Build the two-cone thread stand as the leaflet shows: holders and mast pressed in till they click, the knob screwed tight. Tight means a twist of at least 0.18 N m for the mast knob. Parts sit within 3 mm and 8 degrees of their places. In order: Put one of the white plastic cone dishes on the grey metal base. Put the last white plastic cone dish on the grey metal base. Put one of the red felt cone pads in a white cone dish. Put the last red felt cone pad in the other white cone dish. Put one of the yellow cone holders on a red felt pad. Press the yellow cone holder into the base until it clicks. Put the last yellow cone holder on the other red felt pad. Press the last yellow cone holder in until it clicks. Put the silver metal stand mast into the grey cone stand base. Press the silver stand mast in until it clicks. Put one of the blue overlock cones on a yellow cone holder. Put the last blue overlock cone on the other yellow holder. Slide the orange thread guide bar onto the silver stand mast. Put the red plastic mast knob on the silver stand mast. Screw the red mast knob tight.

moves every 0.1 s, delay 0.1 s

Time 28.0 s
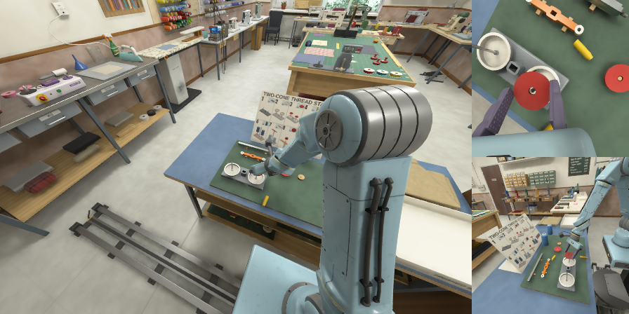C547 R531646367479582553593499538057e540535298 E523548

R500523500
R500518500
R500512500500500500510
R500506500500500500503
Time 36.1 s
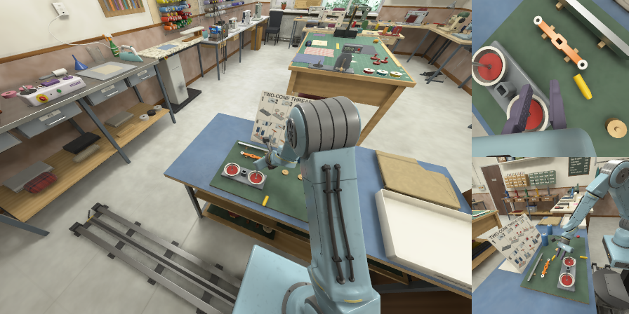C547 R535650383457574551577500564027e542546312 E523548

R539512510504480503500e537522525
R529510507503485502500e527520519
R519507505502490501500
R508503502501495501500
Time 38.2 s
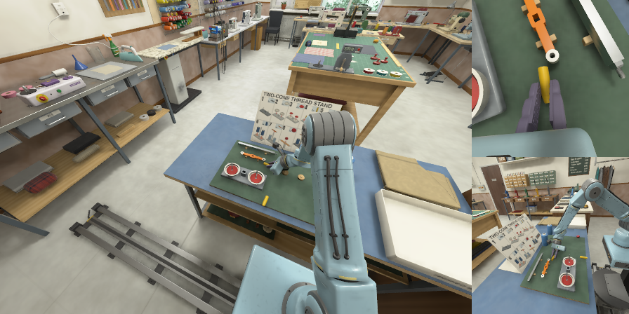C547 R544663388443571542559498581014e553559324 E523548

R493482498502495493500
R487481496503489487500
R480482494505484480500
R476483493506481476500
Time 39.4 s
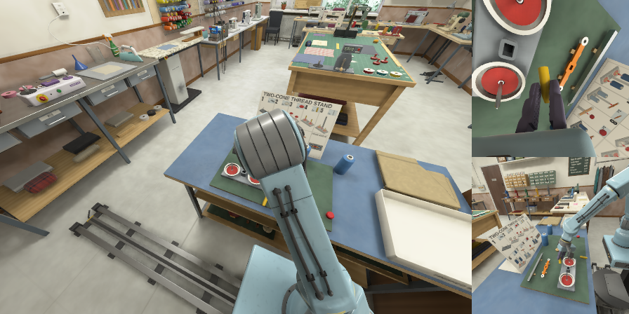C547 R516643380495592539464461585014e505546294 E523548

R470487494508478473500e447517464
R471487494508479473500e452520464
R470486495508479473500e455523463
R470486496508479473500
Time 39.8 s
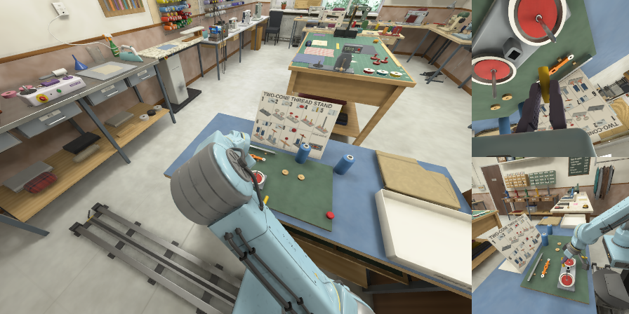C547 R503637377516584552426475563014e484554278 E523548

R475494496507481476500
R480502497506484480500
R489504499503491488500
R496502499501497496500
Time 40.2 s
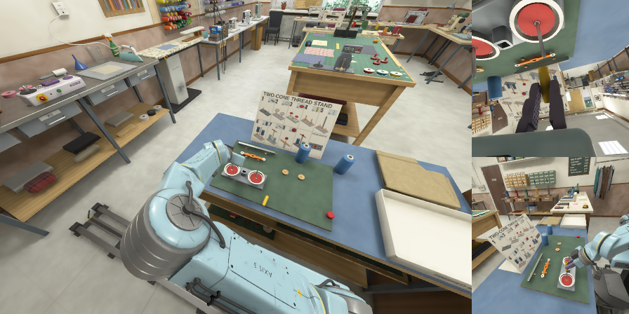C547 R493635376527571565408498539014e472564269 E523548

hold
hold
R500503500
R500507500
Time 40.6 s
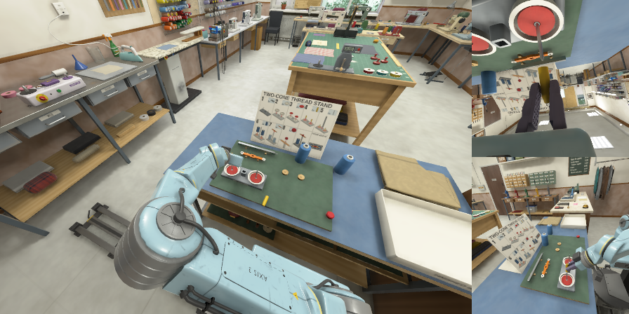C547 R492635376527570566408499538014e472564268 E523548

R499509500
R499508500
R500509500
R501512500
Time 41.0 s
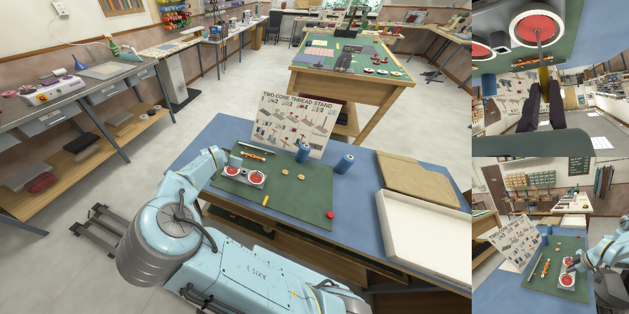C547 R492639376527570566408499539014e471566270 E523548

R500517500
R500521500
R500521500
R500520500
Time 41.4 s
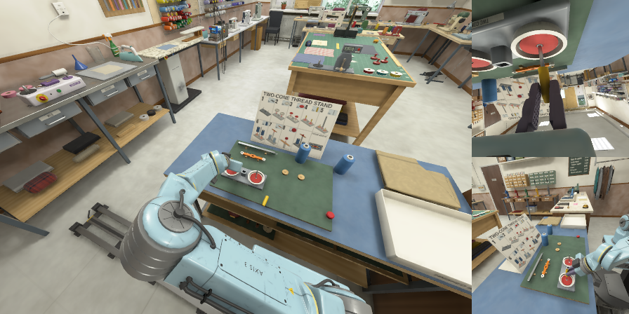C547 R492646376527570566408499539014e470570272 E523548

R500516500
R500511500500500501510
R500505500500500501506
hold
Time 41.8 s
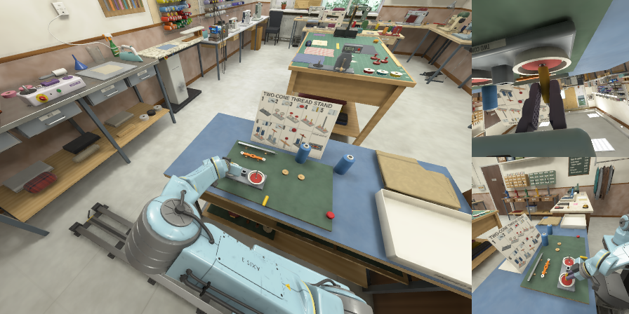C547 R492652376526570566408498539020e469572274 E523548

R499500500
R499498500
R500489502
R501480504
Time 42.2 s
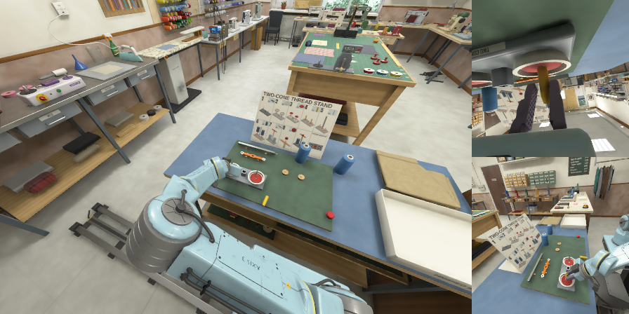C547 R492652376527571566408499539020e470571274 E523548

R501481504
R501487502500500500489
R502494500
R503500499
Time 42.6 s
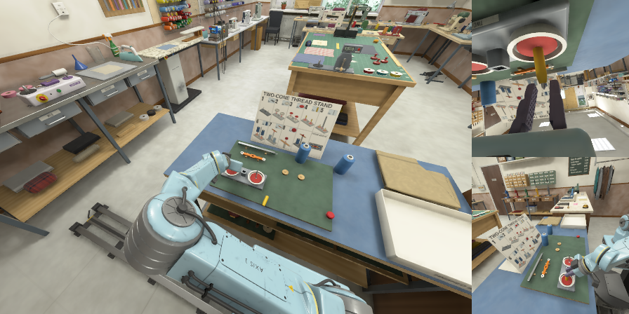C547 R493645377526570566408498539015e471568273 E523548

R502505499
R501508500
R500511500
R500514500
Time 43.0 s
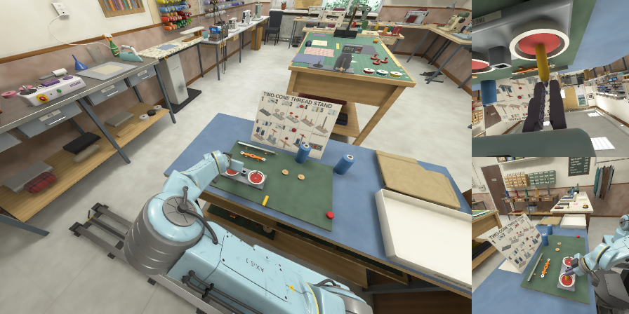C547 R493645377526570566408498539008e471569273 E523548

R500517500
R500519500
R500520500
R500519500
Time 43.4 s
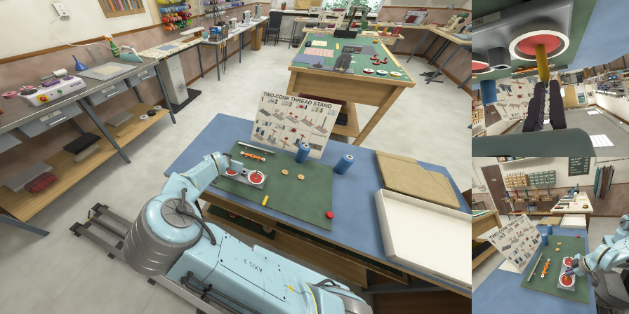C547 R493646377527569568408498539008e470570273 E523548

R500514500
R500508500
R500501500
R500496500
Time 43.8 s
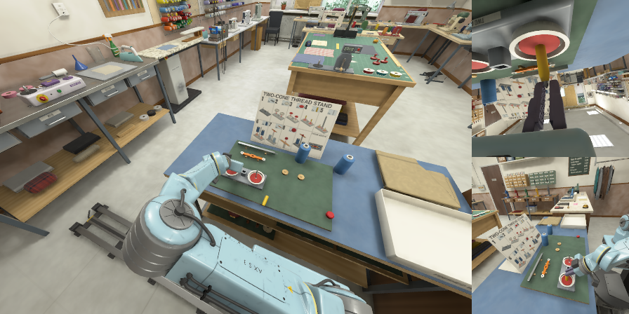C547 R493645377527569567408499539008e470569272 E523548

R500495500
hold
hold
hold
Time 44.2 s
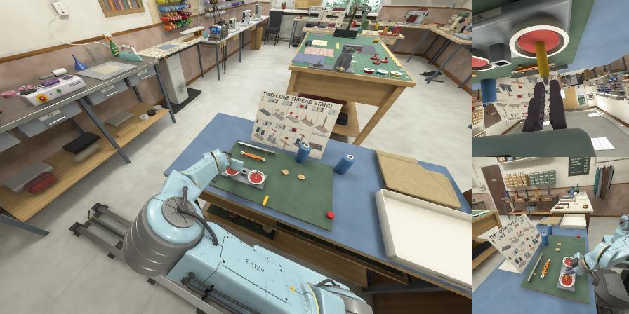C547 R493644377527570566408499539008e471567272 E523548

R499493497
R498486494
R498479486499500500500
R501477478498500500500
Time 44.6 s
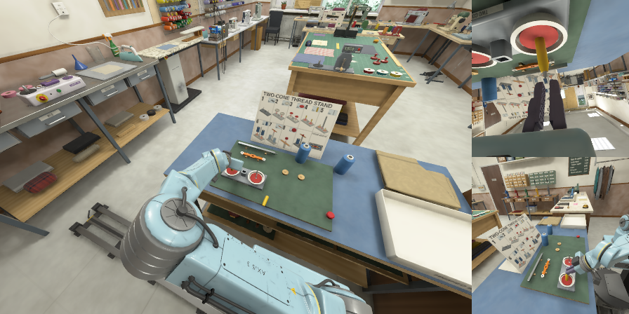C547 R493640375526571566408499539008e472564268 E523548

R515488468496501502500
R531505461492502504510
R540516459490503505500
R542521457490503504518
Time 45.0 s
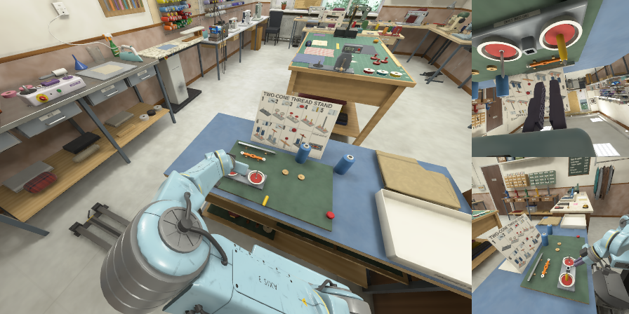C547 R501637360525577559409498540012e482550263 E523548

R540523457490503504500
R539524459490502504500
R536525463490502504500
R531524467491502504500
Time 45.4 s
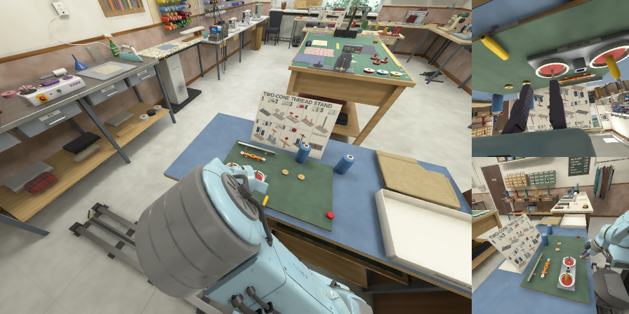C547 R519647342522586547410499544027e498538271 E523548

R522518476494502503500
R514512485496501502500
R506506493
hold
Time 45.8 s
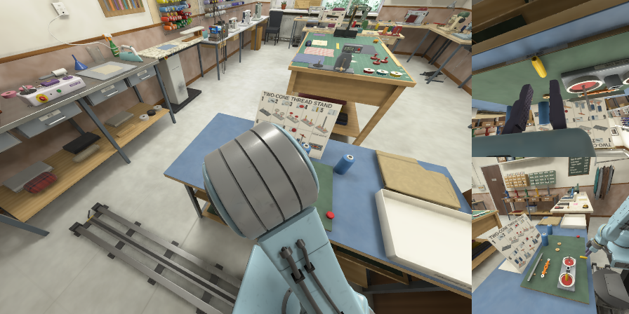C547 R528654333519590539411499546027e507535278 E523548

R500500500
hold
hold
hold
R500507502499501500500
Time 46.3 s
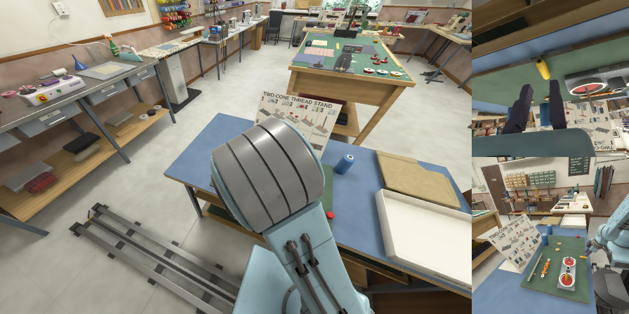C547 R528654333519590539411499546027e507535278 E523548

R501513504
R502519505
R502520504
R503515502
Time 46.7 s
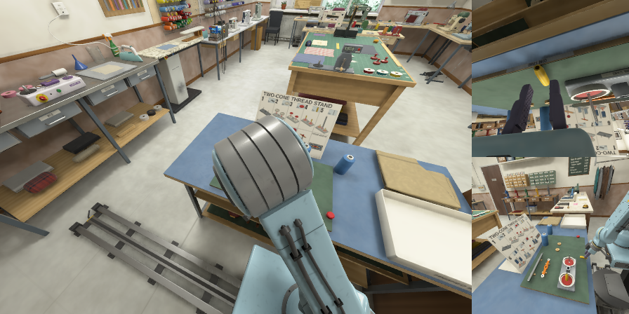C547 R528661335519591538412499547027e507540287 E523548

R503508499500500500473
R502503498
hold
hold
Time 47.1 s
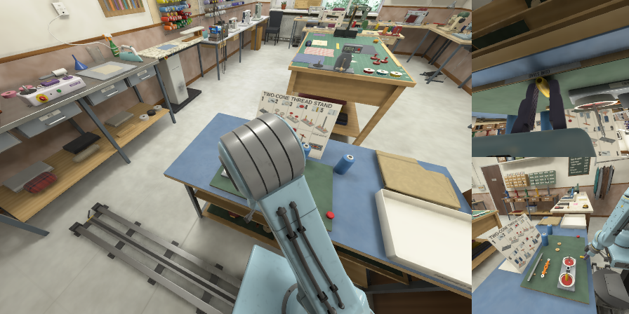C547 R529664335519590538412499547014e508541289 E523548

hold
hold
R500499500
R501493500
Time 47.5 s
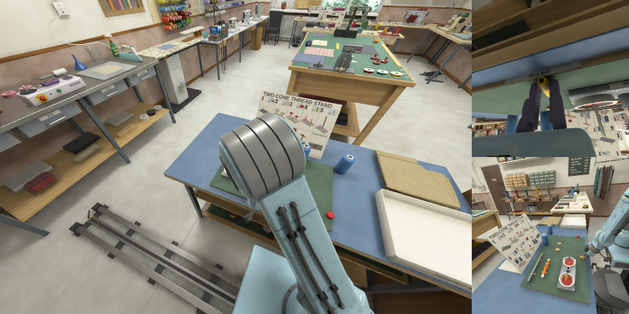C547 R529664335519590538412499547014e508541289 E523548

R501487501499501501500
R499483503497504506500
R498482506495507511500
R498483508492510515500
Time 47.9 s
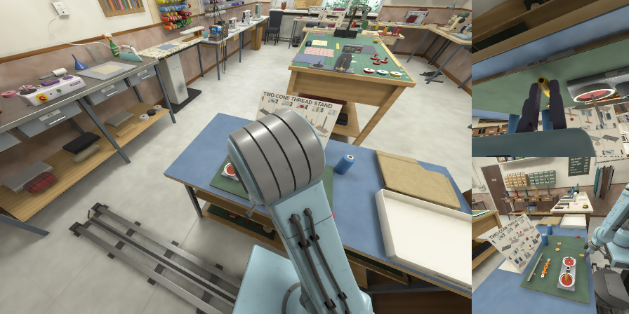C547 R529657336514593533415494552014e515535285 E523548

R497486510490512518500
R497487512490513521500
R497487513490513522500e544494513
R496487514489513522500e535498512
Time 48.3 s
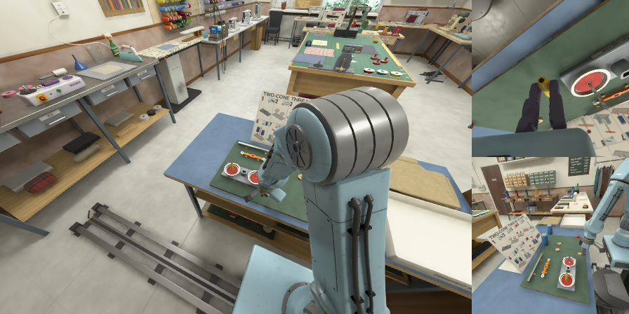C547 R528651341490598519430480569014e534531289 E523548

R494487515489513521500e531502513
R496487516489513522500e529504514
R496487516490513522500
R496488517490514522500
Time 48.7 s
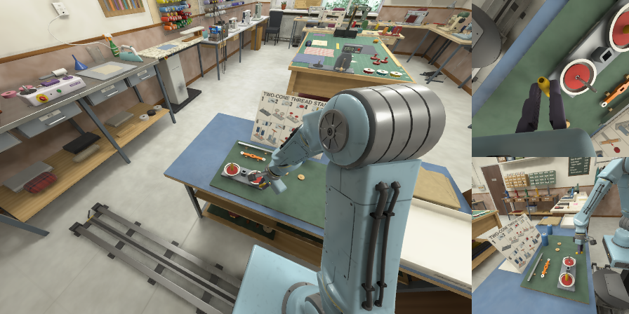C547 R526645347462592508453473584014e546532295 E523548

R497488516489514521500
R497488517489513521500
R497487517490513522500
R497487517490513522500
